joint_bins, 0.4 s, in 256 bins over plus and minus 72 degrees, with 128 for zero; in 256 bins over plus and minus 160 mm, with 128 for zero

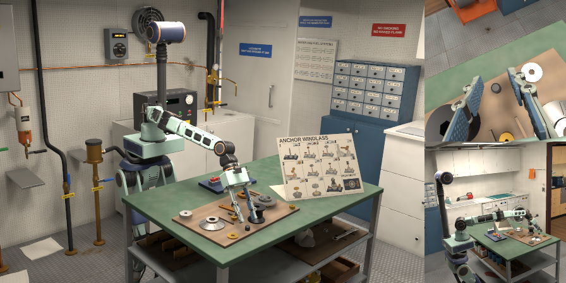R joints 26 83 64 38 98 -45 27, 885 -135 934, 61 -11 -79, -17 -98 0, 47. Torso joints 393. Base. Camera 1873 -1194 1640, -72 64 -28, 66 75 3

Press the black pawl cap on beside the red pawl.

126 131 130 124 130 126 123 62 128 128 128 128
